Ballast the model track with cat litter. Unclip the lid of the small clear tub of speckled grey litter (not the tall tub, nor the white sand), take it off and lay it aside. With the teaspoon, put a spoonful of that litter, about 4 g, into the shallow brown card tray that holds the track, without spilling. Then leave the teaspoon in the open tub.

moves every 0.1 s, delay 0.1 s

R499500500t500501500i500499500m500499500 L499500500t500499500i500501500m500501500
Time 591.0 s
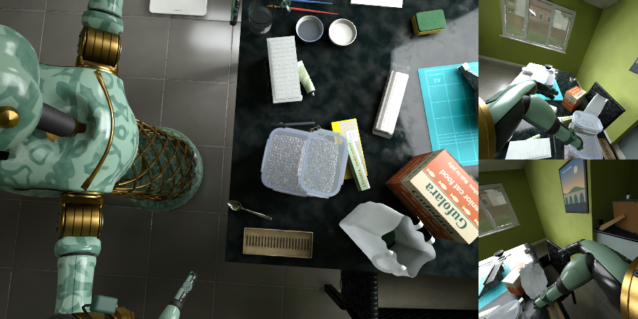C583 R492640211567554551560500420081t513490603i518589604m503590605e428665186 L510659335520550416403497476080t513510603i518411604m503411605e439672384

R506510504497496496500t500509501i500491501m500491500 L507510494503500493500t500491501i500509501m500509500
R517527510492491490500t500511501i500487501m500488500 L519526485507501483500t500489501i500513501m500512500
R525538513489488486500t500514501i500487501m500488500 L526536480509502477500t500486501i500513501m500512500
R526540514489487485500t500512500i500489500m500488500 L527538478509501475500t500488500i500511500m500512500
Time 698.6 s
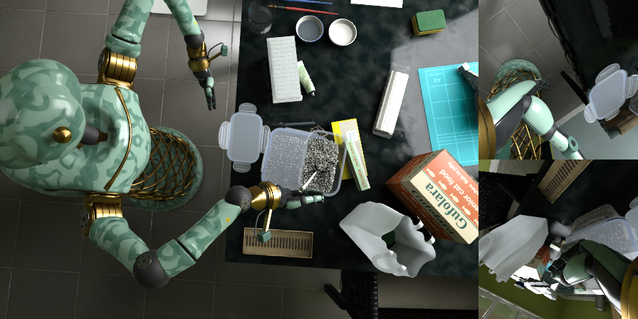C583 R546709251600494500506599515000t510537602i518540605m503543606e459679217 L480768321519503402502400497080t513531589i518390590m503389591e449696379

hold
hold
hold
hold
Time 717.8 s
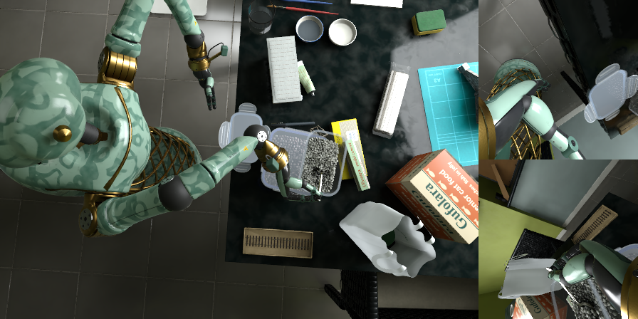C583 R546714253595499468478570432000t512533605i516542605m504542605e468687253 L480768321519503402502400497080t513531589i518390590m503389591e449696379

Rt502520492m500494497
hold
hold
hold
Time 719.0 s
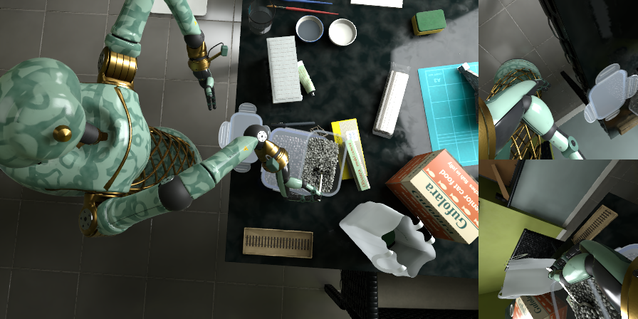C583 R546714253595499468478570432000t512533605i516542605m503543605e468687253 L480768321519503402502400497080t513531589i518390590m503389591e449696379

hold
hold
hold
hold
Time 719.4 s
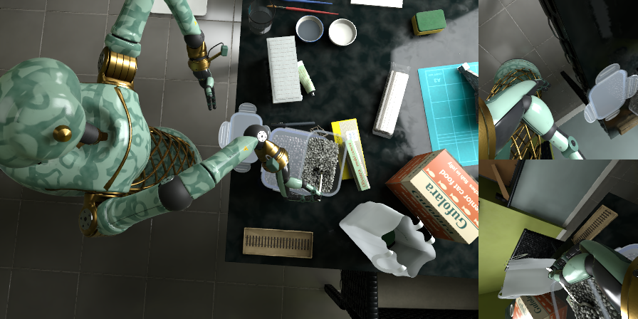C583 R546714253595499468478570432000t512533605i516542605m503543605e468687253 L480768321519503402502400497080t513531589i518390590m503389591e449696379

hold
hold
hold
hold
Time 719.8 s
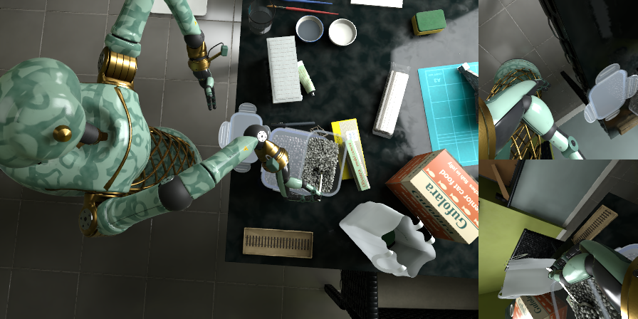C583 R546714253595499468478570432000t512533605i516542605m503543605e468687253 L480768321519503402502400497080t513531589i518390590m503389591e449696379

hold
hold
hold
hold
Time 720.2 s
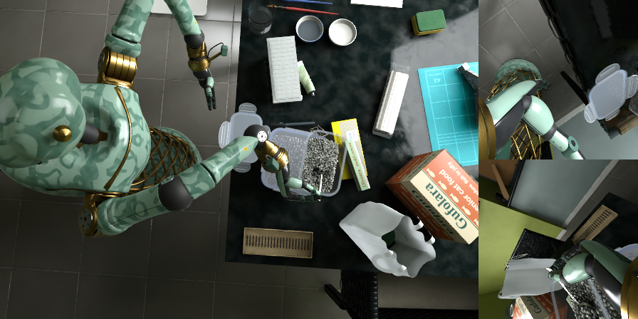C583 R546714253595499468478570432000t512533605i516542605m503543605e468687253 L480768321519503402502400497080t513531589i518390590m503389591e449696379

hold
hold
hold
hold
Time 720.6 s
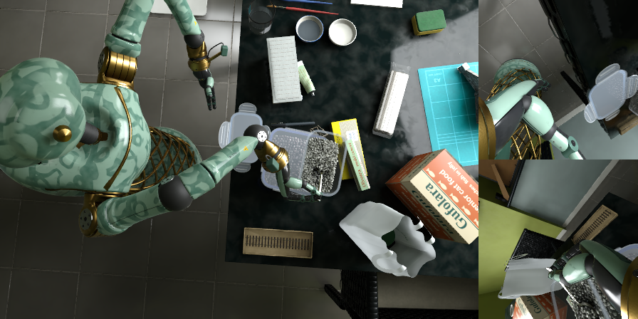C583 R546714253595499468478570432000t512533605i516542605m503543605e468687253 L480768321519503402502400497080t513531589i518390590m503389591e449696379

hold
hold
hold
hold
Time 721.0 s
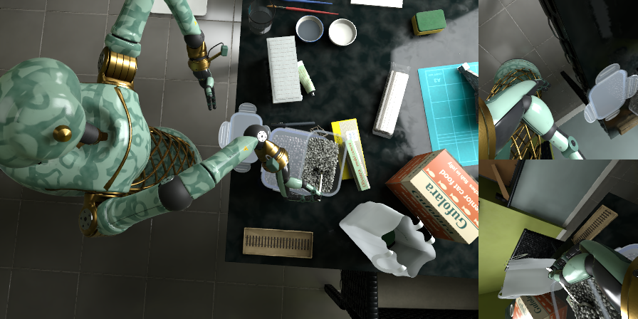C583 R546714253595499468478570432000t512533605i516542605m503543605e468687253 L480768321519503402502400497080t513531589i518390590m503389591e449696379

hold
hold
hold
hold
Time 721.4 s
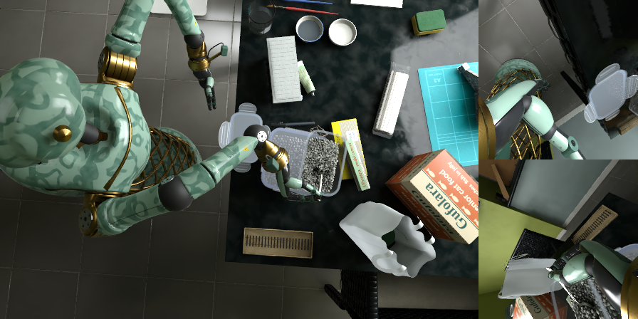C583 R546714253595499468478570432000t512533605i516542605m503543605e468687253 L480768321519503402502400497080t513531589i518390590m503389591e449696379

hold
hold
hold
hold
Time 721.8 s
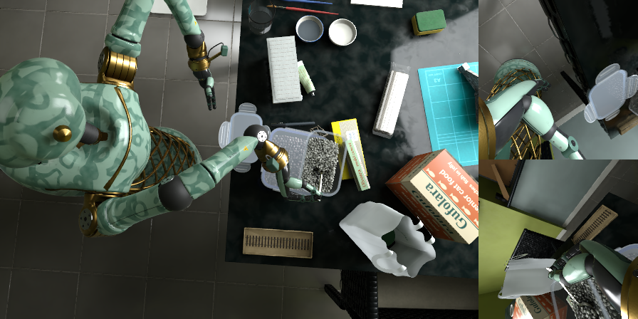C583 R546714253595499468478570432000t512533605i516542605m503543605e468687253 L480768321519503402502400497080t513531589i518390590m503389591e449696379

hold
hold
hold
R498500498505499498500
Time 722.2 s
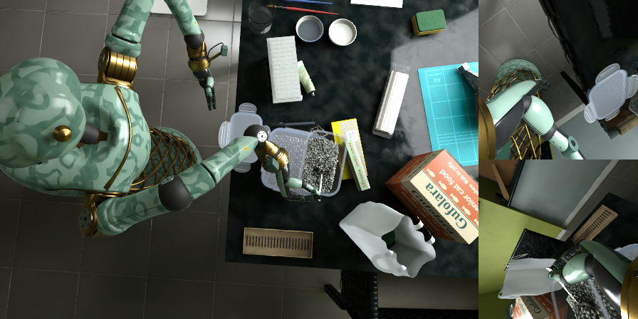C583 R546714253595499468478570432000t512533605i516542605m503543605e468687253 L480768321519503402502400497080t513531589i518390590m503389591e449696379

R498500498510498497500
R497499497511498497500
R497499497511497497500
R498499497511497496500e500496486
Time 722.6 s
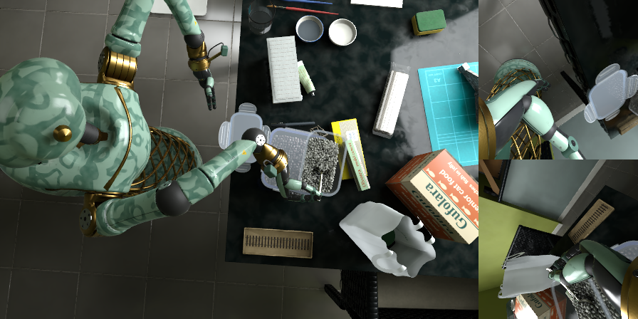C583 R546714252595499470482578441000t512533605i516542605m503543605e467684250 L480768320519503402502400497080t513531589i518390590m503389591e449696379

R499499497511497497500
R499499497510497497500t504520491i500488495m501492496
R498499498510498497500
R498499498511498497500
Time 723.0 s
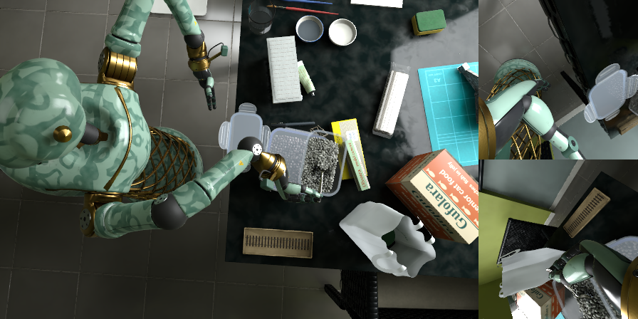C583 R546714252597499475489588453000t511533604i516542605m504544606e466681243 L480768320519503402502400497080t513531589i518390590m503389591e449696379

R499498498512498498500i499489495m500490494
R499497498511498498500
R498496498511498497500
R498496498511498497500
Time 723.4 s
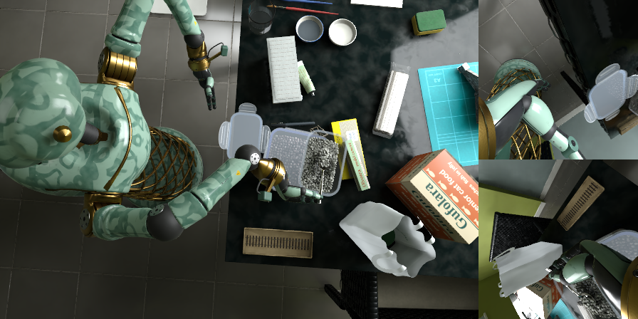C583 R546713251597500477493595469000t512533604i517542605m506544605e465679238 L480768321519503402502400497080t513531589i518390590m503389591e449696379

R499496498511498498500m498489494
R499496499511499498500
R499496499512499498500e501503488
R499496499511499498500
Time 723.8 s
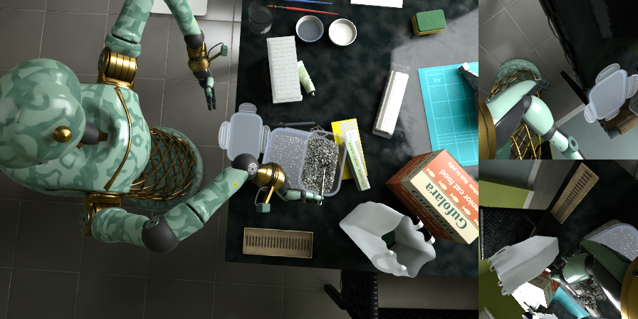C583 R546711251598500480497599485000t512533604i517542605m507543605e463678233 L480768320519503402502400497080t513531589i518390590m503389591e449696379

R498496498511499498500t504520492
R498496499511499497500
R499496499511499497500
R499496499512499498500
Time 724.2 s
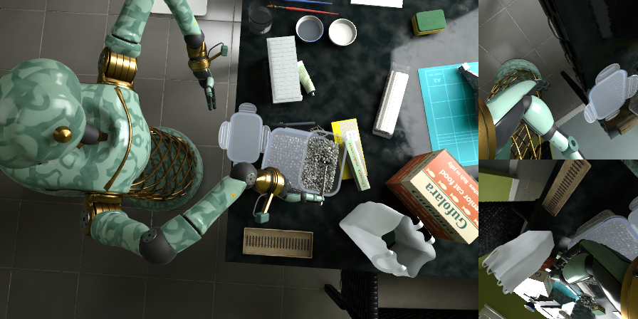C583 R546709251598500481500600502000t512533605i517542605m507543605e462678227 L480768320519503402502400497080t513531589i518390590m503389591e449696379

R499496499511500498500t505520491
R498497499506500499500
hold
hold
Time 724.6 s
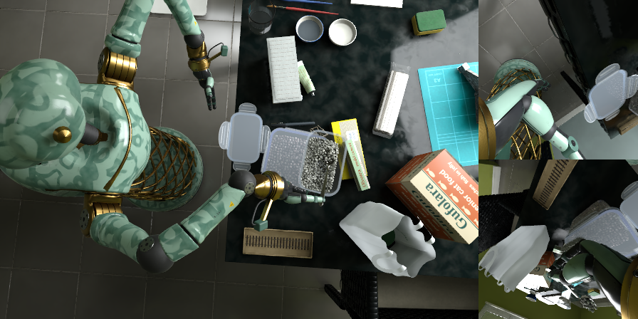C583 R546708251598501482503599517000t513533605i517542605m507543605e461678224 L480768320519503402502400497080t513531589i518390590m503389591e449696379

hold
R499501499
hold
hold
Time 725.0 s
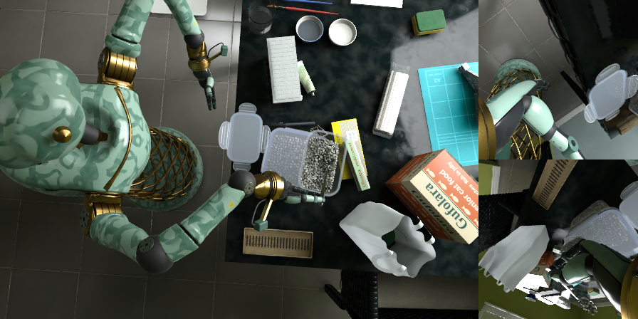C583 R546708251598501482502599517000t513533604i517542605m507543605e461678224 L480768321519503402502400497080t513531589i518390590m503389591e449696379

R498501494503500498500
R498503488505500497500
R497505484505500497500
R496505482505500497500
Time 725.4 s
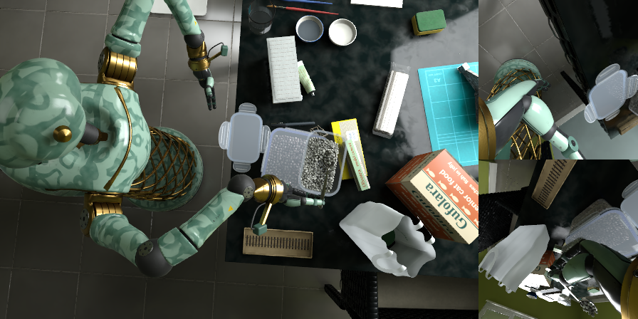C583 R546708249598499482505598520000t513533604i517542605m507543605e460678221 L480768321519503402502400497080t513531589i518390590m503389591e449696379

R494505479e495507480
R492505476501500499500
R491506474501499499500
R491506473
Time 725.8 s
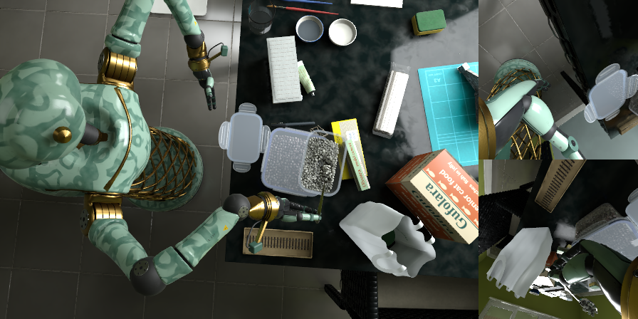C583 R544711240598497482508597525000t514533604i517542605m507543605e457680212 L480768320519503402502400497080t513531589i518390590m503389591e449696379

R491506472500499500500
R491507472
R491509473500499500500
R492510475
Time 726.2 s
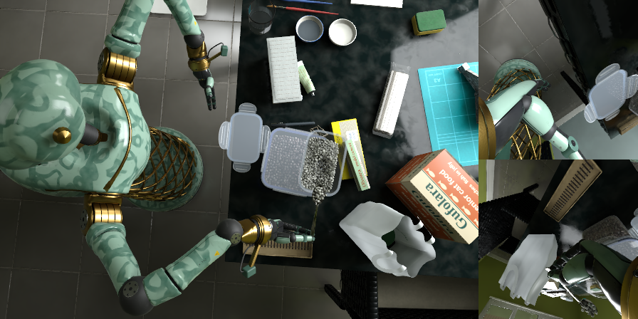C583 R541714228599496484508596525000t514533604i517542605m507543605e451682203 L480768320519503402502400497080t513531589i518390590m503389591e449696379

R492512476
R491513476500499500500e491514484
R492515477e492516485
R492517478
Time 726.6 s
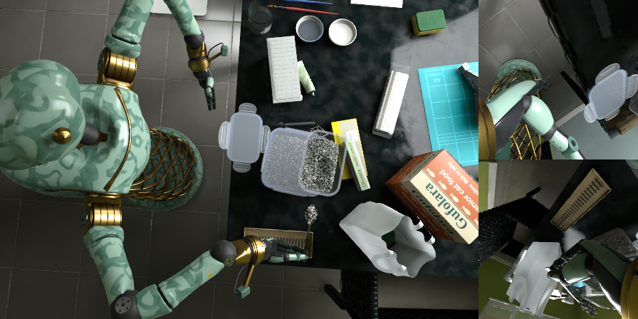C583 R538719217599496486507596525000t514533604i517542605m507543605e446687195 L480768320519503402502400497080t513531589i518390590m503389591e449696379

R492518479500500501500
R492519480500499500500
R493520481
R493520481
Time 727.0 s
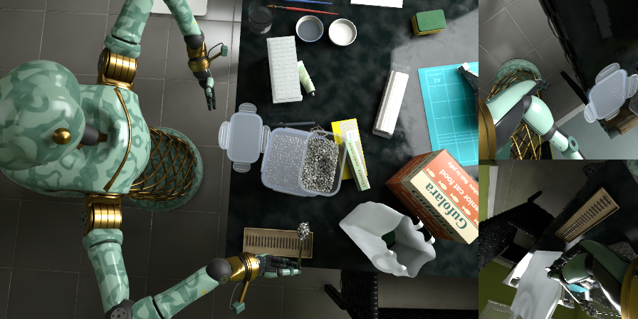C583 R535727208599496487507596526000t514533604i517542605m507542605e441694189 L480768320519503402502400497080t513531589i518390590m503389591e449696379

R493520482500499501500
R493521483t505520491i499488495
R494521485
R495521487500500500500i500486494
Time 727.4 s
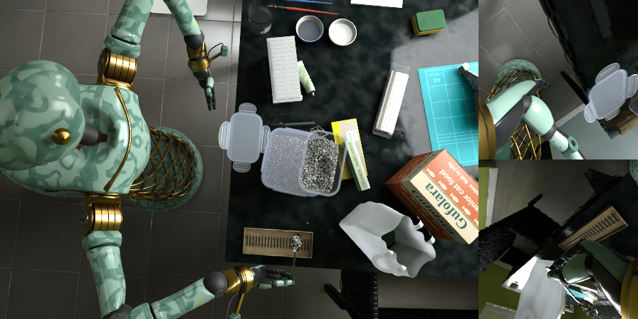C583 R532736200599497488506596526000t514533604i516542605m507542605e438699186 L480768320519503402502400497080t513531589i518390590m503389591e449696379

R496522488t500521491m498496498
R496522489
R497523492t500521491i498489495
R497523493i498490496m499493496
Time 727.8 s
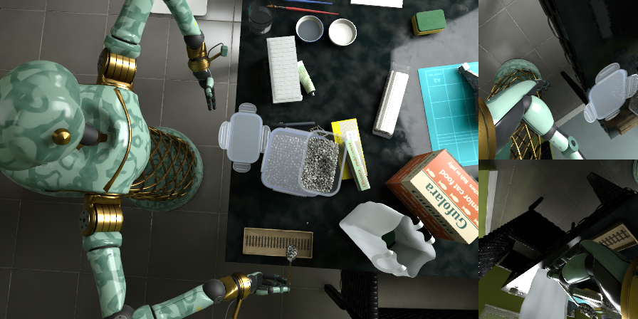C583 R531746194599497488506596526000t514532604i519542605m505542605e437704184 L480768320519503402502400497080t513531589i518390590m503389591e449696379

R498523494
R499523494i500486494
R498523494i498488495
R498521495t501519492i497490496
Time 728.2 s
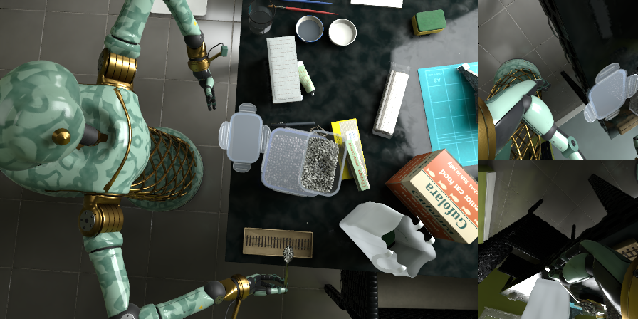C583 R531757191599497488506596526000t514533604i520542606m502542605e438710184 L480768320519503402502400497080t513531589i518390590m503389591e449696379

R498513498
hold
Rt501519492i498488495m502492496
hold
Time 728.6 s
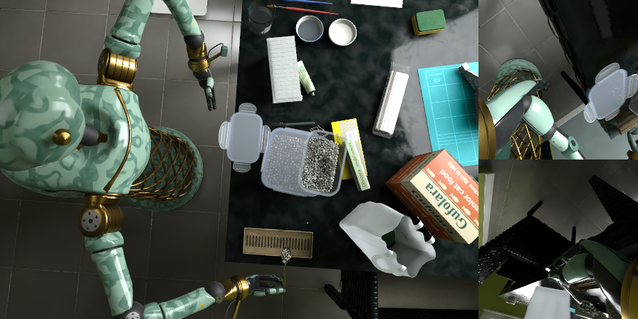C583 R530763189599497488506596526000t513533604i518542606m502542605e439714184 L480768320519503402502400497080t513531589i518390590m503389591e449696379

R499500501500499500500
Rt500519491i501486494
hold
R499499500
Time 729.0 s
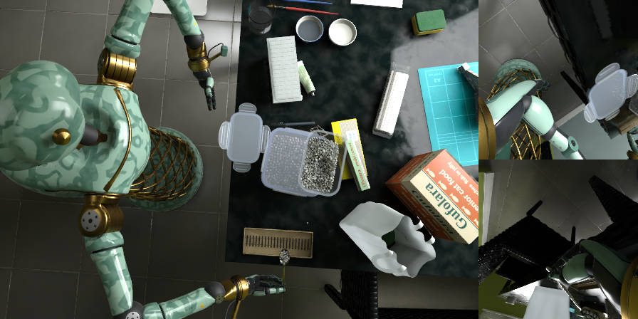C583 R530763189599497489506596526000t513533604i515543605m502541605e439714184 L480768320519503402502400497080t513531589i518390590m503389591e449696379

Ri498489496m502492495
hold
hold
hold
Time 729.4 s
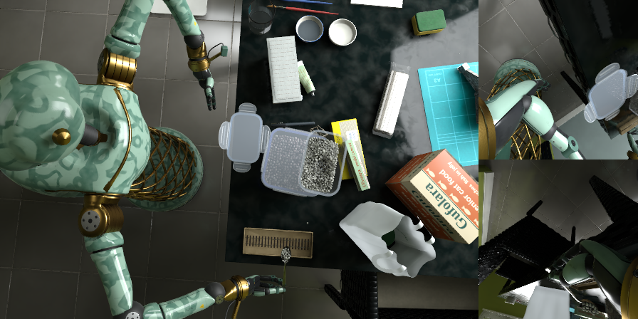C583 R530763189599497489506596526000t512532604i517541605m503542605e439714184 L480768320519503402502400497080t513531589i518390590m503389591e449696379

hold
hold
Rt500520492m502491494
R499499501499500500500
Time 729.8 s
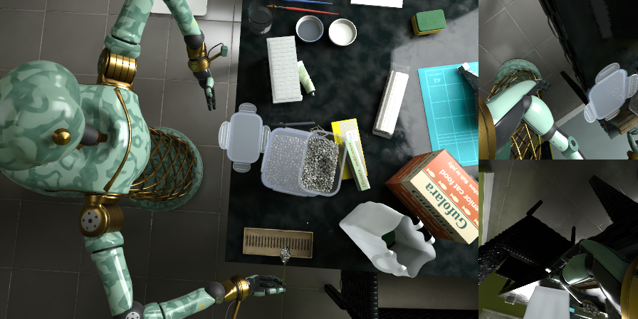C583 R530763189599497489506596526000t512532604i516541605m503542605e439714184 L480768320519503402502400497080t513531589i518390590m503389591e449696379

R499498503494501502500
R499497504488501505500
R499495503486501506500
R499493502486501506500
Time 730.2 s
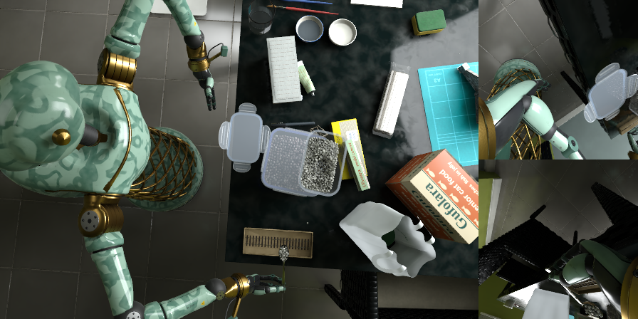C583 R530762190599500488502599516000t511532604i516541605m502541604e440712184 L480768320519503402502400497080t513531589i518390590m503389591e449696379

R499492501487501506500
R499492500487501506500
R498491499486500506500e509493505
R498491500486501505500
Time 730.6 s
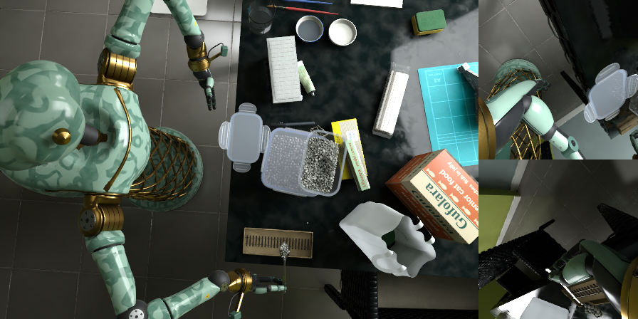C583 R530759190599507486492599492000t511532605i516541605m502541604e444707187 L480768320519503402502400497080t513531589i518390590m503389591e449696379

R499490501487502505500
R499490502487502506500
R499489504487502506500t499520491m503490494
R499489505487503506500
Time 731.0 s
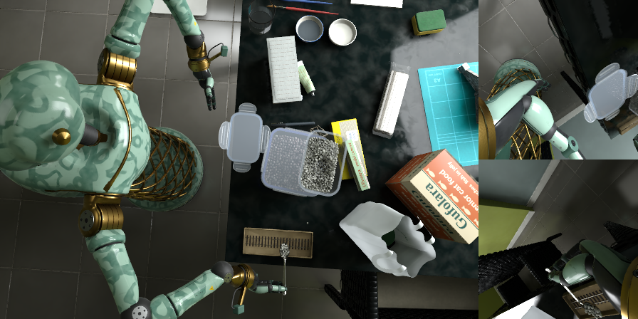C583 R530756190598512483484595475000t511532605i516541605m502541604e447703189 L480768320519503402502400497080t513531589i518390590m503389591e449696379

R499488505487503506500
R499488505487503506500
R499489507487503505500
R499490509486504505500
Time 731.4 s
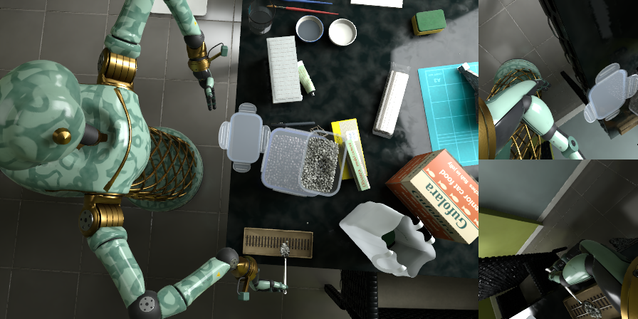C583 R530751192596517476474586457000t511532604i516541605m502541604e452698194 L480768320519503402502400497080t513531589i518390590m503389591e449696379

R500490510486504504500e518495519
R500490511487504504500e517497519
R499490512487504504500
R499490512486504503500
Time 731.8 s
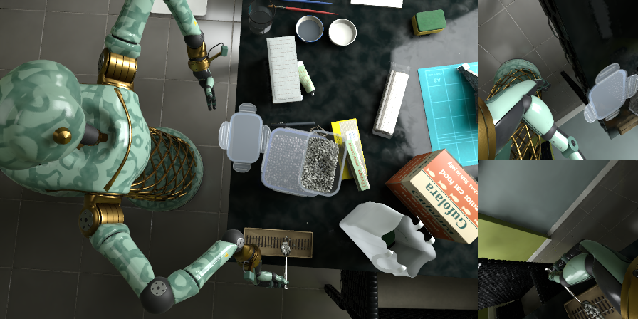C583 R530746196593517467465573442000t511532604i516541605m502541604e459695202 L480768320519503402502400497080t513531589i518390590m503389591e449696379

R499491512486505503500
R499491512487505504500
R500491511487504504500
R500491510487504503500
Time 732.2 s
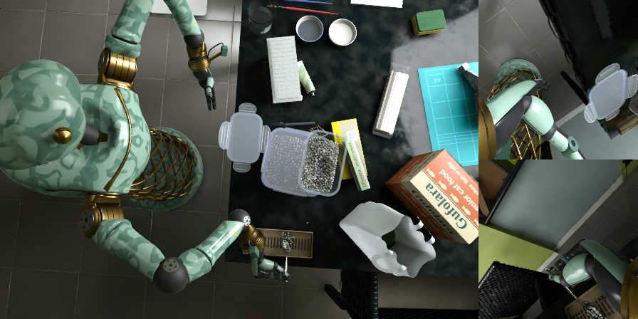C583 R530742202589514457457558430000t511532604i516541605m502541604e466693213 L480768320519503402502400497080t513531589i518390590m503389591e449696379

R499492509489503503500
R498495507492502502500e507506511
R499497503496501501500
R499499500499501500500
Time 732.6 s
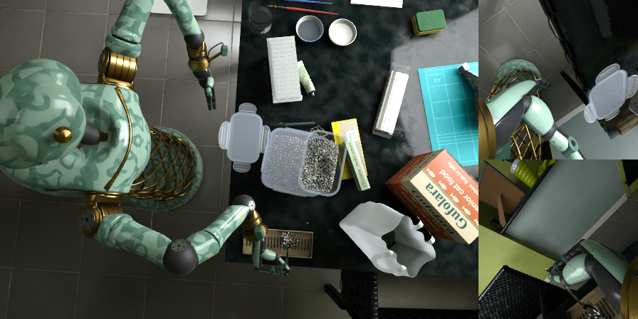C583 R530738206586511451451543424000t511532604i516541605m502541604e470694220 L480768321519503402502400497080t513531589i518390590m503389591e449696379

hold
hold
hold
hold
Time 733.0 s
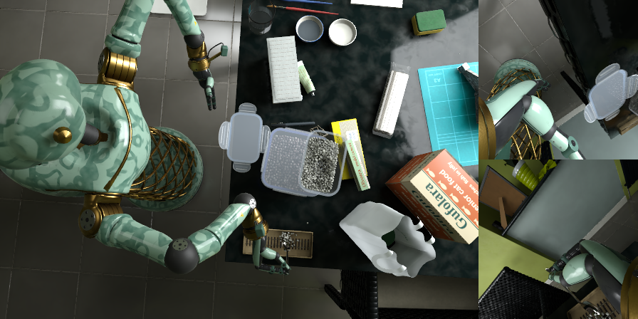C583 R530738206586510450451542424000t511532604i516541605m502541604e470694221 L480768320519503402502400497080t513531589i518390590m503389591e449696379

hold
hold
R500492499503498498500
R502484498507497497500i501491496
R502477497511495495500
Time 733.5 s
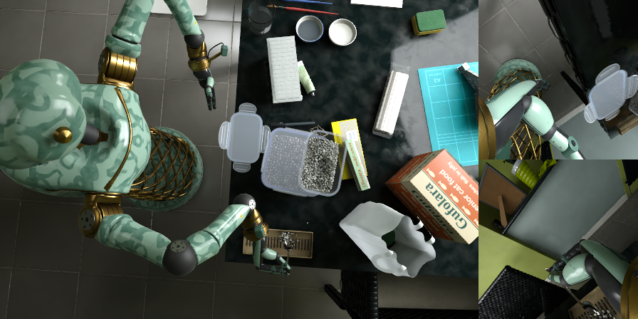C583 R531735206587511453453547425000t511532604i517541605m502541604e468691219 L480768321519503402502400497080t513531589i518390590m503389591e449696379

R503472497513494494500
R504470498513495494500i499493497
R504471500513495493500e486491486
R505473504513495493500e488495488
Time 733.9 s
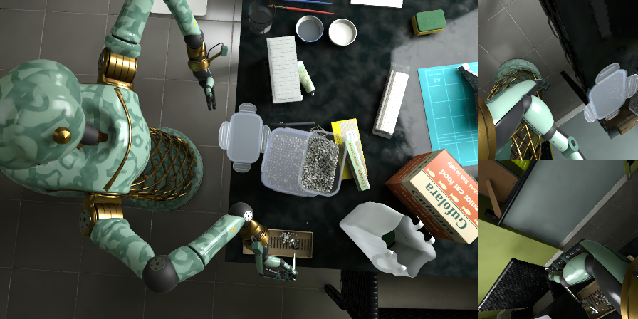C583 R533724206591511461463563432000t511532604i519541605m502541604e462685214 L480768320519503402502400497080t513531589i518390590m503389591e449696379

R506473507514496492500e491495493
R507473511515497491500e495495498
R508474515515498491500e498496502
R508476518514498491500
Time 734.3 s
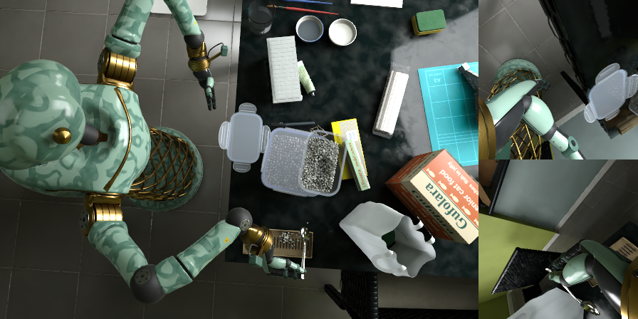C583 R537710211595507469477583449000t511532604i518541605m502541604e457682210 L480768320519503402502400497080t513531589i518390590m503389591e449696379

R509478521513498491500
R508483524511498492500
R507488527509499493500
R506494529507500494500
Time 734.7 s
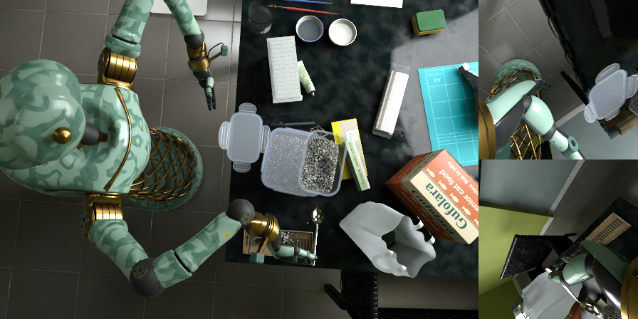C583 R540703220596502472487592462000t511532604i518541605m502541604e458680213 L480768320519503402502400497080t513531589i518390590m503389591e449696379

R506499531504500495500
R505503535502500496500e515504524
R504506538501501497500t500520492i498491496m502491494e516507528
R505508538500501497500
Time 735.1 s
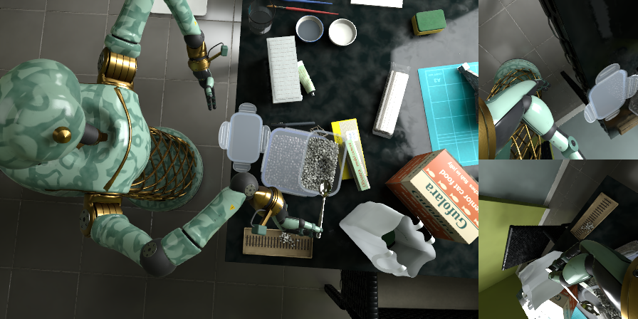C583 R543703236596497471493594467000t511532604i518541605m502541604e462680222 L480768321519503402502400497080t513531589i518390590m503389591e449696379

R504510536499500497500
R502513527495500499500m500492496
R501515517491500500500
R500516507490500501500
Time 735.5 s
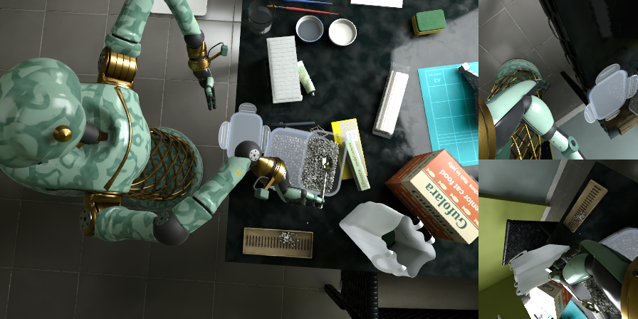C583 R545708251595493470495592460000t511532604i517542605m503542605e468684238 L480768321519503402502400497080t513531589i518390590m503389591e449696379

R499515501489500502500t501519492m501490494
R498511499490499503500
R498507499492499502500
R498505499493500501500
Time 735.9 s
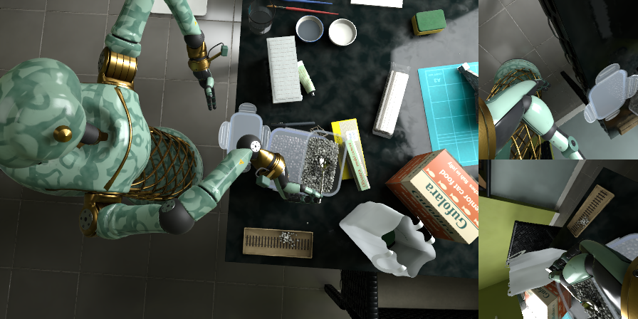C583 R546713251596491472492584447000t511532604i517542605m504542605e469686242 L480768320519503402502400497080t513531589i518390590m503389591e449696379

R499504499494500501500m500491495
R499502499497501501500
R498500499
R498499499500500500500
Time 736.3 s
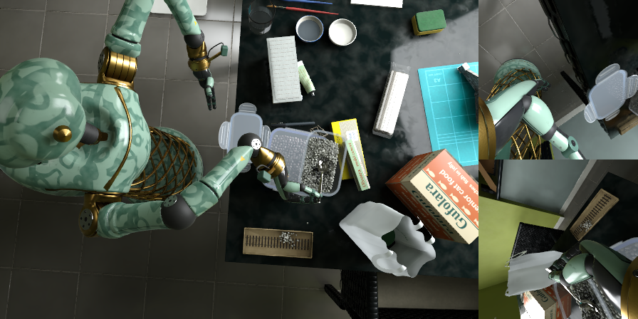C583 R546715252595491471491581442000t511532604i517542605m505542605e470687243 L480768321519503402502400497080t513531589i518390590m503389591e449696379

hold
R498500498
hold
hold
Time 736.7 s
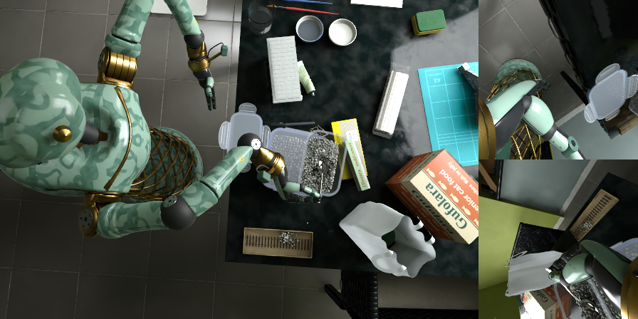C583 R546714251595491472491581442000t511532604i517542605m505542605e469687243 L480768321519503402502400497080t513531589i518390590m503389591e449696379

hold
hold
hold
hold
